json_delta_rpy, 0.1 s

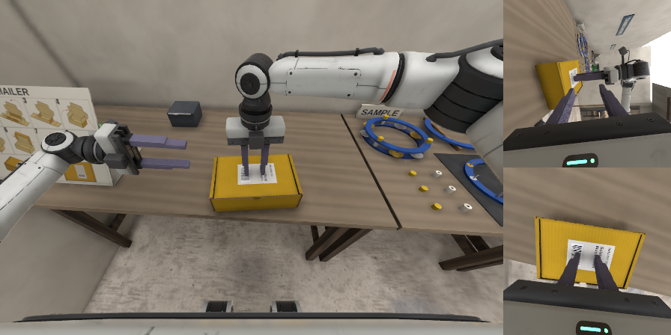R 468 -9 873, 0 0 -100, 5 -100 0, 36. L 457 176 946, 6 -99 -15, 1 -15 99, 60. Base. Head 0 49. Camera 148 0 1251, 66 0 -75, 0 -100 0

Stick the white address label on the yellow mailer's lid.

{"right": {"position": {"x": 0.0, "y": 0.2, "z": -3.7}}}
